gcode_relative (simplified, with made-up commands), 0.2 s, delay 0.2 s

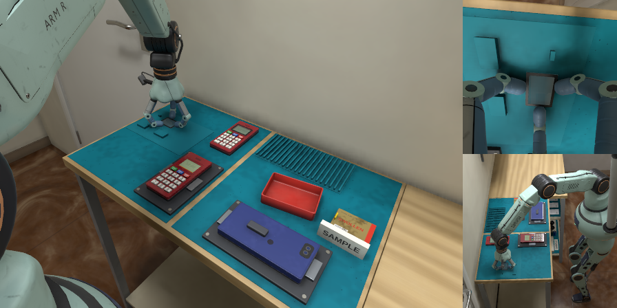R 537 333 1, 0 1 -100, 90 -44 0, 40, tips 0 -28 133, 25 15 132, -23 13 132. Base. Camera 21 -230 471, 66 44 -61, 58 -82 4

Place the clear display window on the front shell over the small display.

G91 G1 X-1.7 Y-2.8 Z14.2 A0.0 B0.0 C0.0 S25.0
